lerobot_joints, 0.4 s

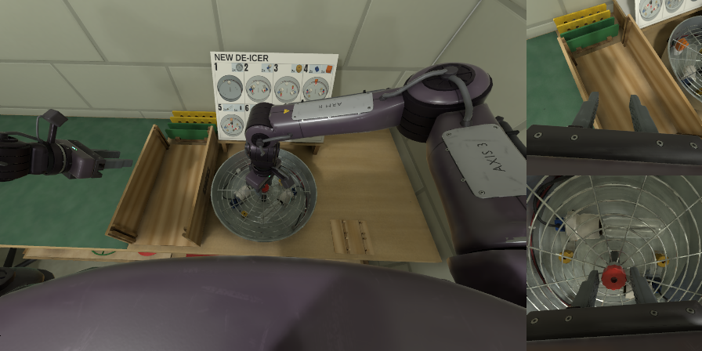R joints 91 9 -111 92 -69 0 120, 425 12 104, 0 -1 -100, -80 60 0, 43. L joints 38 117 -61 123 -23 16 -98, 425 406 250, 56 -32 -77, -50 -87 0, 43. Torso joints 854. Base. Camera 123 5 689, 51 1 -86, 3 -100 0
{"right_j1.pos": 90.9, "right_j2.pos": 8.5, "right_j3.pos": -111.2, "right_j4.pos": 91.9, "right_j5.pos": -69.0, "right_j6.pos": 0.0, "right_j7.pos": 120.4, "right_grip.pos": 39, "left_j1.pos": 38.5, "left_j2.pos": 117.1, "left_j3.pos": -60.9, "left_j4.pos": 123.5, "left_j5.pos": -22.9, "left_j6.pos": 15.8, "left_j7.pos": -97.8, "left_grip.pos": 39, "t1.pos": 854.3, "forward.pos": 0.0, "left.pos": 0.0, "turn_left.pos": 0.0}

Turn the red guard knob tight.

{"right_j1.pos": 98.0, "right_j2.pos": 5.9, "right_j3.pos": -118.8, "right_j4.pos": 94.1, "right_j5.pos": -61.7, "right_j6.pos": 5.8, "right_j7.pos": 74.8, "right_grip.pos": 40, "left_j1.pos": 38.8, "left_j2.pos": 117.7, "left_j3.pos": -60.3, "left_j4.pos": 123.7, "left_j5.pos": -23.4, "left_j6.pos": 16.3, "left_j7.pos": -97.3, "left_grip.pos": 39, "t1.pos": 848.7, "forward.pos": -0.1, "left.pos": -0.1, "turn_left.pos": 0.0}
